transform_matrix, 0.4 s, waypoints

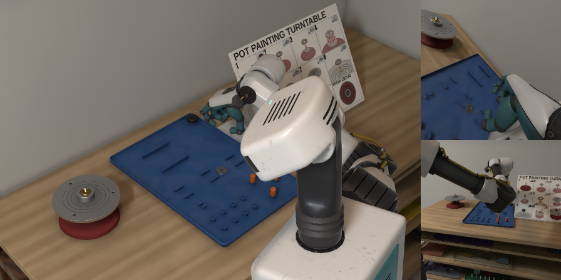R 528 -500 877, 0 -1 -100, 100 6 0, 24, tips 16 20 107, 16 74 107, 6 44 74, -10 40 66, -21 39 60. Base. Camera -233 656 1930, 45 -65 -62, -82 -57 0
matrix: -0.060 0.998 -0.001 0.528 0.998 0.060 -0.005 -0.500 -0.005 -0.002 -1.000 0.877; gripper: 0.024; thumb: 0.016 0.020 0.107; index: 0.016 0.074 0.107; middle: 0.006 0.044 0.074; ring: -0.010 0.040 0.066; little: -0.021 0.039 0.060
base: 0.000 0.000 0.000

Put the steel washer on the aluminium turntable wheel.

matrix: -0.060 0.998 -0.001 0.529 0.998 0.060 -0.005 -0.500 -0.004 -0.002 -1.000 0.811; thumb: 0.016 0.019 0.107; index: 0.016 0.073 0.107; middle: 0.006 0.044 0.075; ring: -0.010 0.040 0.067; little: -0.021 0.038 0.059
base: 0.000 0.000 0.001
